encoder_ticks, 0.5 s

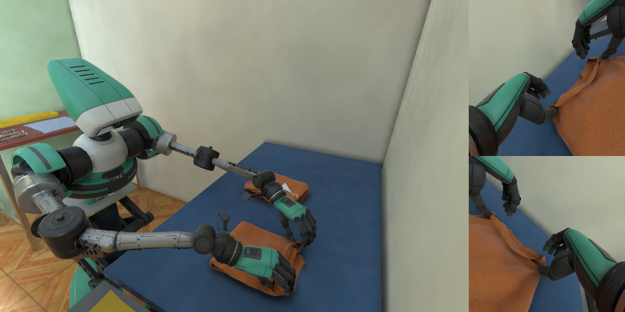R joints 101 18 -80 51 -123 29 -155, 846 -58 48, 43 16 -89, 84 31 45, 32, tips 15 23 124, 21 70 125, 4 70 125, -13 70 121, -27 73 109. L joints 91 18 -54 49 60 -35 -3, 851 106 48, 41 -17 -90, -82 37 -45, 32, tips 15 -24 124, 21 -70 125, 4 -70 125, -12 -71 122, -28 -72 109. Torso joints 101. Base. Camera 957 -482 585, -45 79 -41, 87 50 1
3194,2256,1134,2629,646,2373,290,32,15,23,124,21,70,125,4,70,125,-13,70,121,-27,73,109,3080,2258,1429,2601,2725,1646,2009,32,15,-24,124,21,-70,125,4,-70,125,-12,-71,122,-28,-72,109,101,0,0,2048

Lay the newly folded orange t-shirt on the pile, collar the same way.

3231,2246,1146,2605,720,2404,214,32,15,23,124,21,71,125,4,70,125,-13,70,121,-27,72,109,3121,2246,1446,2575,2756,1609,1971,32,15,-23,124,21,-70,125,4,-70,125,-12,-70,122,-28,-72,110,101,0,0,2048
